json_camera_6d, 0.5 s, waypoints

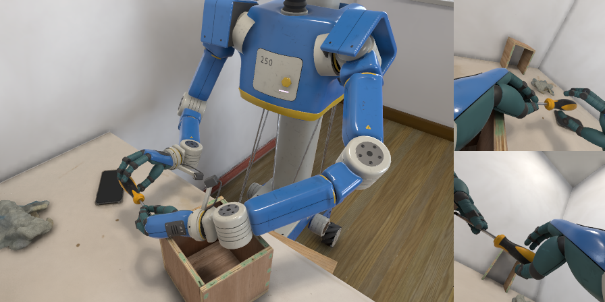R -247 83 872, -59 70 -40, -28 -64 -71, 45, tips 15 17 124, 23 76 125, 6 77 125. L -180 139 796, -53 -15 84, 83 -32 46, 0, tips 16 -41 124, 23 -52 125, 6 -53 125. Base. Camera 1443, 0 -81 -59
{"right": {"position": [-0.247, 0.083, 0.872], "rotation": [0.754, 0.310, -0.579, -0.280, -0.645, -0.711], "gripper": 0.045, "thumb": [0.015, 0.017, 0.124], "index": [0.023, 0.076, 0.125], "middle": [0.006, 0.077, 0.125]}, "left": {"position": [-0.180, 0.139, 0.796], "rotation": [-0.198, -0.937, -0.287, 0.827, -0.317, 0.465], "gripper": 0.000, "thumb": [0.016, -0.041, 0.124], "index": [0.023, -0.052, 0.125], "middle": [0.006, -0.053, 0.125]}, "base": [0.000, 0.000, 0.000]}

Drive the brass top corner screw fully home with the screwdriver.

{"right": {"position": [-0.245, 0.084, 0.873], "rotation": [0.748, 0.304, -0.590, -0.291, -0.650, -0.702], "gripper": 0.030, "thumb": [0.015, 0.025, 0.124], "index": [0.023, 0.070, 0.125], "middle": [0.006, 0.069, 0.125]}, "left": {"position": [-0.180, 0.143, 0.801], "rotation": [-0.189, -0.926, -0.326, 0.825, -0.330, 0.458], "gripper": 0.000, "thumb": [0.016, -0.045, 0.122], "index": [0.024, -0.051, 0.124], "middle": [0.006, -0.051, 0.124]}, "base": [0.000, 0.000, 0.000]}
